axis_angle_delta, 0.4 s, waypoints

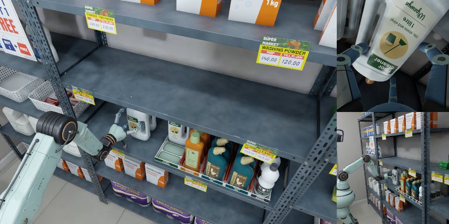R 714 12 142, 99 -12 1, 12 99 0, 123, tips 0 -68 145, 61 35 146, -61 36 147. Base. Camera -35 -557 1071, 66 30 -69, 42 -91 0

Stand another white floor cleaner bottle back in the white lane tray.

position: 2.3 -0.3 0.0; rotation: 0.35 0.86 0.36 0.1; gripper: 12.3; thumb: 0.0 0.0 0.1; index: 0.0 0.0 0.0; middle: 0.0 0.0 0.0
base: 0.0 0.0 0.0
